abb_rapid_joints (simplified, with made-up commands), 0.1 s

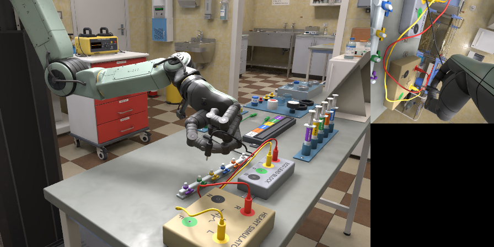R joints -27 16 87 -56 -59 -19, 716 97 134, 42 -82 -39, 87 48 -7, 0, tips 23 42 128, 25 66 130, 8 55 75, -13 51 67. Torso joints 677. Base. Camera 1053 -318 375, -66 68 -33, 72 70 1
MoveAbsJ [-26.6,15.9,87.0,-55.9,-59.2,-19.1], v10, fine, tool0;
g_MoveTo 0.0;
Set_thumb [22.8,41.8,128.3];
Set_index [24.7,66.4,130.4];
Set_middle [8.4,54.6,75.3];
Set_ring [-13.4,51.5,66.9];
Set_torso [677.2];
Set_base [0.0,0.0,0.0];

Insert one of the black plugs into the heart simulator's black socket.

MoveAbsJ [-26.3,19.1,75.8,-66.3,-55.7,-5.1], v500, fine, tool0;
Set_thumb [24.5,54.4,122.3];
Set_index [26.7,55.3,124.3];
Set_middle [8.4,54.6,75.2];
Set_ring [-13.4,51.5,66.8];
Set_base [-0.1,0.0,0.0];
